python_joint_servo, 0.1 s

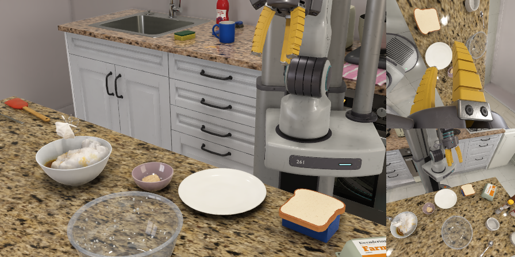R joints 17 -19 114 55 -83, 353 -91 330, 48 -15 -86, 78 -38 50, 62. Torso joints 511. Camera 1307 -122 601, -90 -14 -41, -14 99 -2
arm.servo_j([0.303, -0.340, 1.993, 0.962, -1.444])
arm.gripper.move(0.062)
torso.move(0.511)

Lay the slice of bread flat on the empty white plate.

arm.servo_j([0.117, -0.400, 2.047, 0.869, -1.520])
arm.gripper.move(0.058)
